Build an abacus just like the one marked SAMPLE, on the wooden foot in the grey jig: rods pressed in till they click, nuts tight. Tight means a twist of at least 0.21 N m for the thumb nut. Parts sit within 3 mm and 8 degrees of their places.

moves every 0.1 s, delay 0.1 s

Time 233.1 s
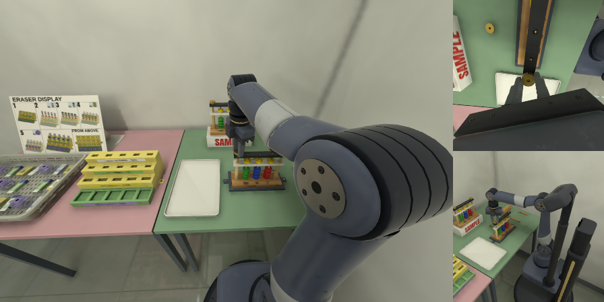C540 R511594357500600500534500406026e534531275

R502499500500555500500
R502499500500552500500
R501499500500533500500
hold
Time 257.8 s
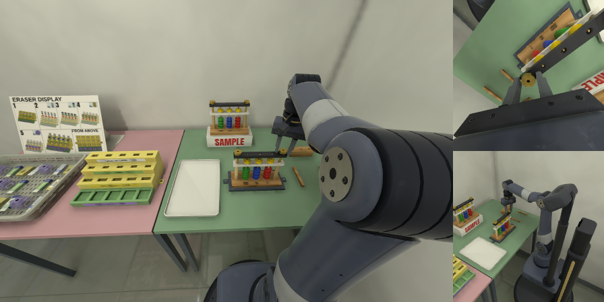C540 R554594358500600500408500538034e540530274

hold
R500500500
hold
hold
R500500500500523500500
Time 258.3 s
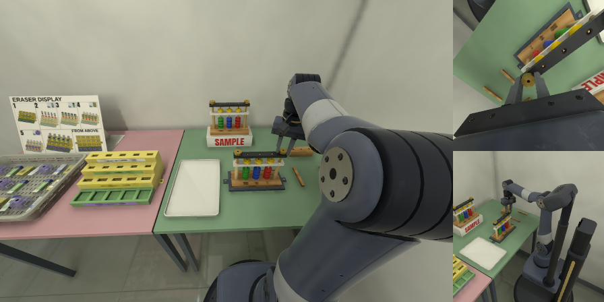C540 R553594358500600500407500538027e540530274

R500500500500546500500
R500500500500555500500
R500500500500556500500
R500500500500556500500
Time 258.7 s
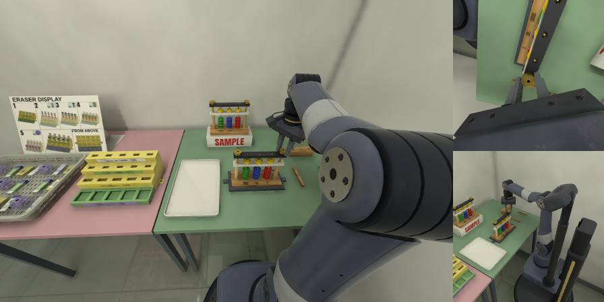C540 R553594358500600500449500586027e540530274

R500500500500555500500
R500500500500556500500
R500500500500556500500
R500500500500556500500
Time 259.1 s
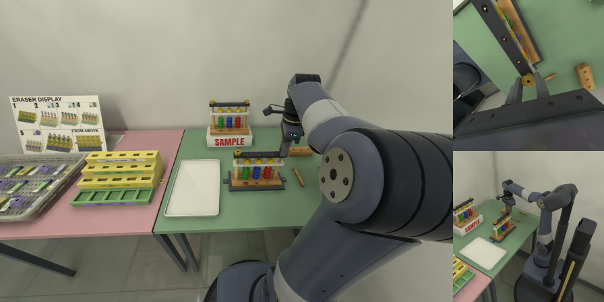C540 R553594358500600500530500595027e540530274

R500500500500555501500
R500500500500555501500
R500500500499555500500
R500500500499556501500
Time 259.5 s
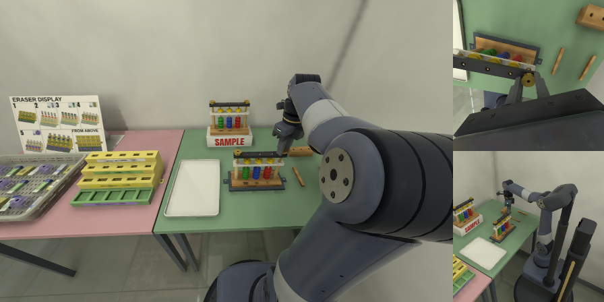C540 R553594358500600501586500552027e540530274

R500500500500556501500
R500500499500556500500
R500500500500556501500
R500500500500556501500
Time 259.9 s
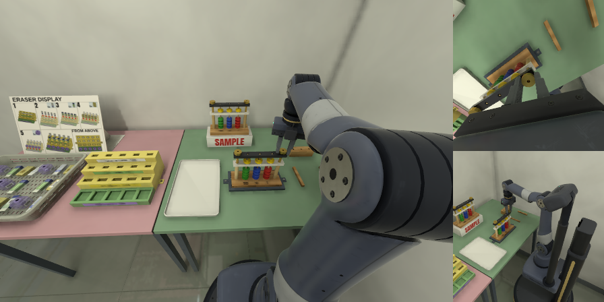C540 R553594358500600500592500461027e540530274

R500500500500556500500
R500500500500555500500
R500500499500556500500
R500500499500555500500
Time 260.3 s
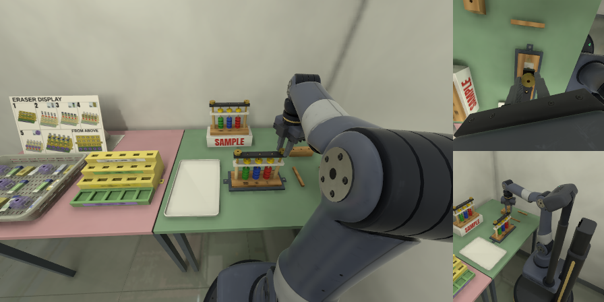C540 R553594358500600500542500409027e540530274

R500500500500555500500
R500500500500556500500
R500500500500555500500
R500500500500556500500
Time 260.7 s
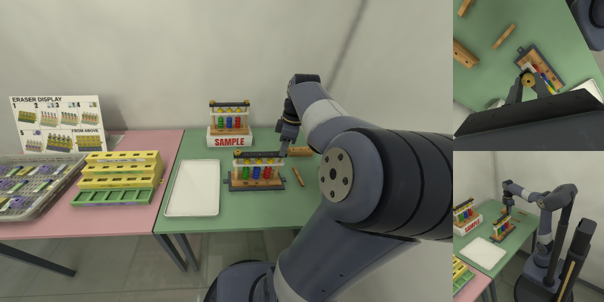C540 R553594358500600500452500412027e540530274

R500500500500556501500
R500500500500556501500
R500500499500552500510
R500500500500533500507
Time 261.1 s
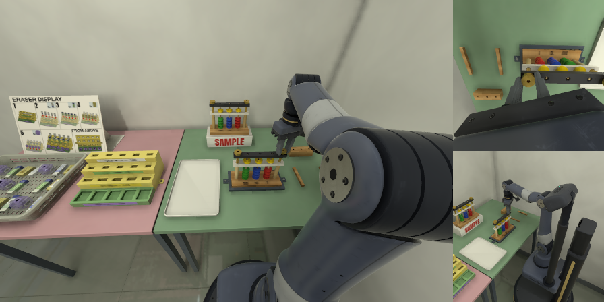C540 R553594358500600500403500476027e540530274

hold
hold
R501500499
hold
hold
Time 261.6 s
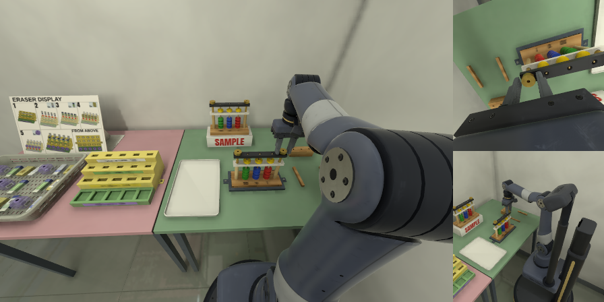C540 R554594358500600500400500494034e540530274

hold
R500500500500477500500
R500500500500454500500
R500499500500445500500
R500499499500445500500
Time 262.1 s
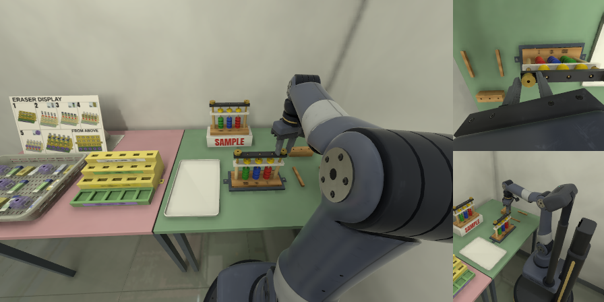C540 R553594358500600500408500462034e540530274

R500500499500444500500
R500500499500444500500
R501499500500444500500
R501499500500445500500
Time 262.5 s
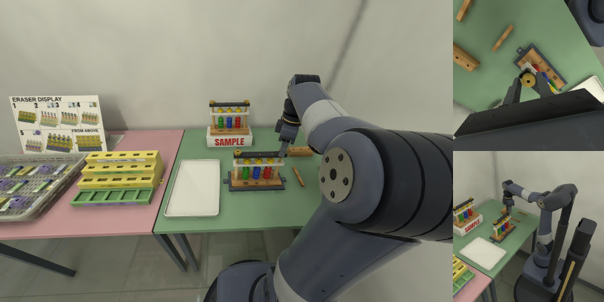C540 R553594358500600500466500406034e540530274

R500500500500445500500
R500500499500444500500
R500500499500444500500
R501499500500444500500
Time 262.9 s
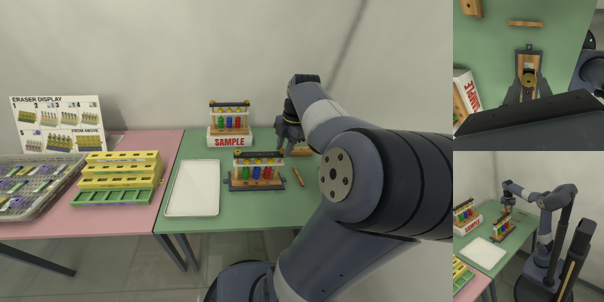C540 R553594358500600500537500407034e540530274

R500499500500445500500
R500500500500445500500
R500500499500444500500
R501500499500444500500
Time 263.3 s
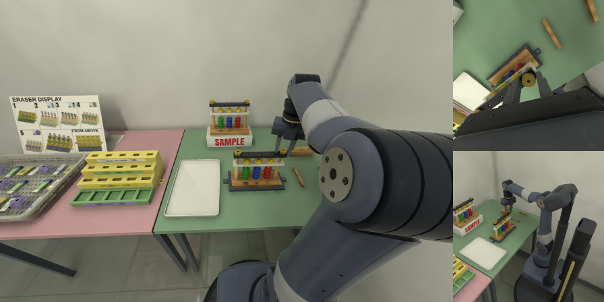C540 R553594358500600500597500475034e540530274

R501499499500444500500
R500499500500444500500
R500500500500445500500
R500500500500445500500
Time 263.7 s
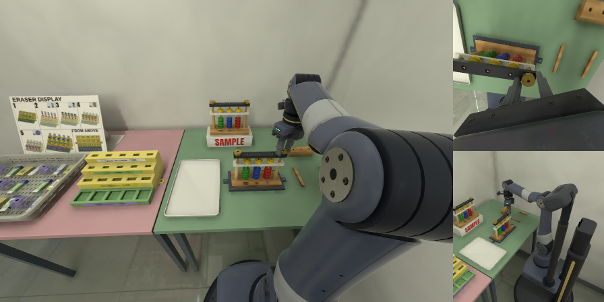C540 R553594358500600500583500555034e540530274

R500500500501445500500
R500499500501444500500
R501499499500444500500
R501499499500445500500
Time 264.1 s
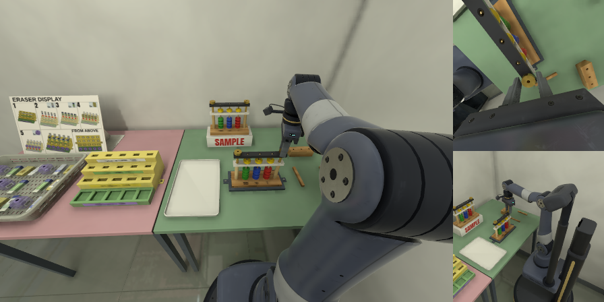C540 R553594358500600501515499599034e540530274

R500500500500445500500
R500500500500445500500
R500500500501444500500
R501499499501448500500
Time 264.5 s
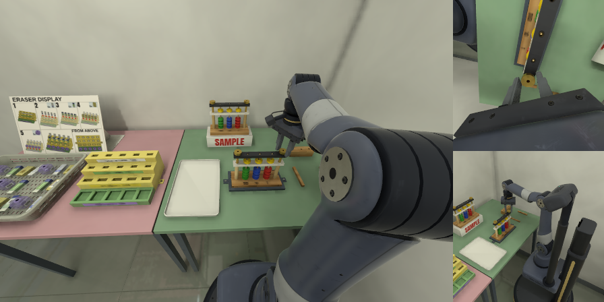C540 R553594358500600500437500577034e540530274

R501499499500468500500
hold
R500500500
R500500500500500500480
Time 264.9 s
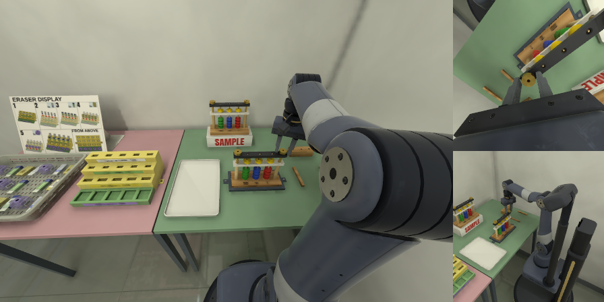C540 R554594358500600500407500538034e540530274

hold
hold
hold
hold
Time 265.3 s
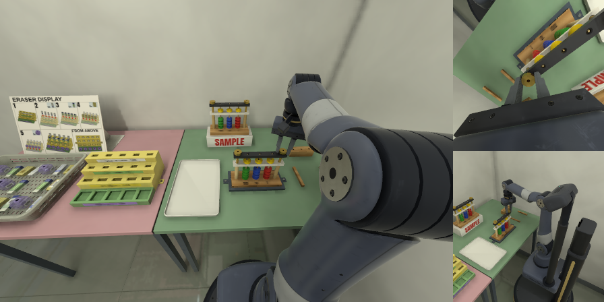C540 R553594358500600500407500538027e540530274

hold
R500500499500523500500
R500500499500546500500
R500500499500555500500
R500500500500556500500
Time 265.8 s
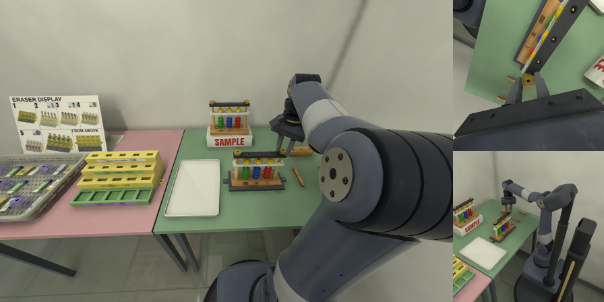C540 R553594358500600500432500573027e540530274

R500500500500556500500
R500500500500555500500
R500500500500556500500
R500500500500556500500
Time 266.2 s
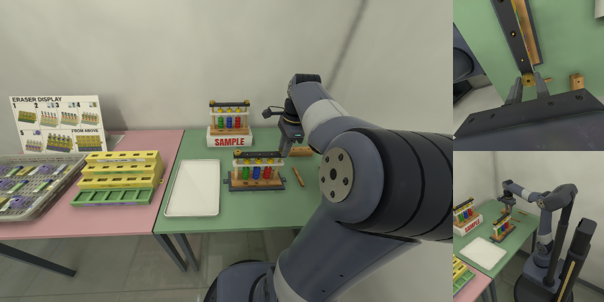C540 R553594358500600500509500600027e540530274

R500499500500555500500
R500499500500555500500
R500499500499556501500
R500499499500555501500
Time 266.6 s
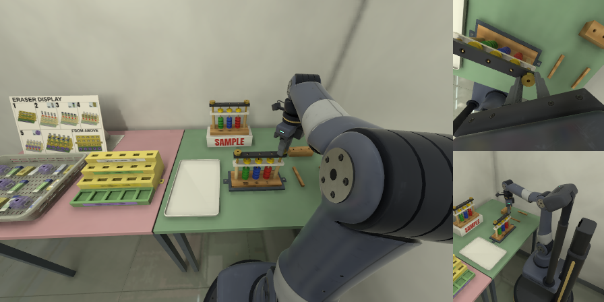C540 R553594358500600501580500560027e540530274

R500499499500556500500
R500499499500556501500
R500499500500555501500
R500499500500555501500
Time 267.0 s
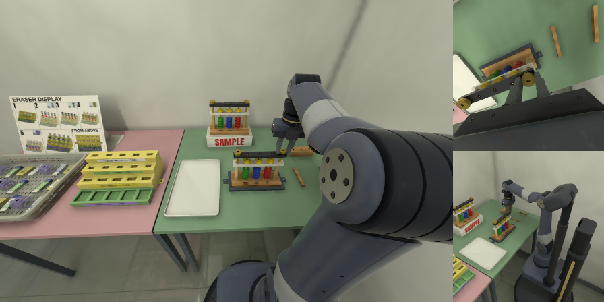C540 R553594358500600501598500481027e540530274

R500499500500556501500
R501499500500556501500
R501499500500555501500
R500499499500555500500
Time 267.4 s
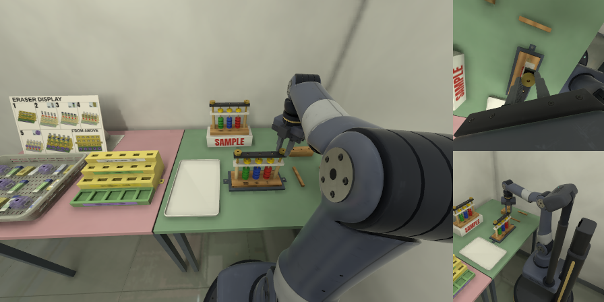C540 R553594358500600500552500414027e540530274

R500499499500555500500
R500499499500556500500
R500499500500556500500
R500499500500556500500
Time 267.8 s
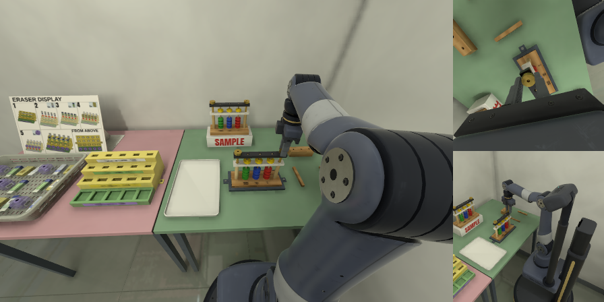C540 R553594358500600500471500404027e540530274

R500499500500555500500
R500499499500555501500
R500499499500555501500
R500499499499552501510
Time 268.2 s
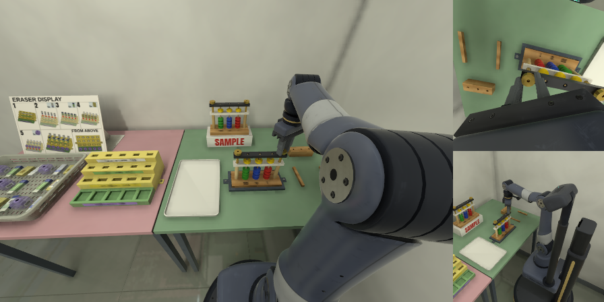C540 R553594358500600501410500457027e540530274

R500499500499532501507
R501499500500512500500
hold
R500500499
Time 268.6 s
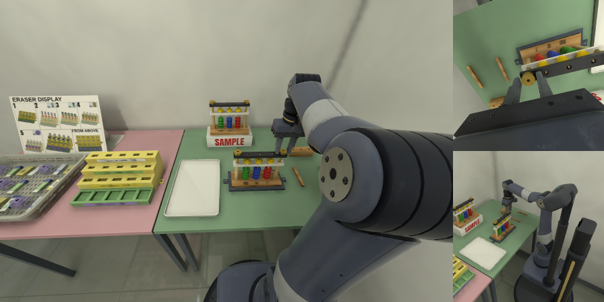C540 R554594358500600500400500495034e540530274

hold
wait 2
R500500500500478500500
R500500500500456500500
R501499500500448500500
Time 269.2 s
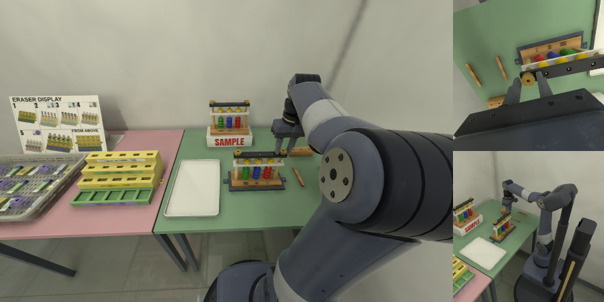C540 R553594358500600500402500482034e540530274

R501499499500448500500
R500500499500447500500
R500500499500447500500
R500500500500447500500
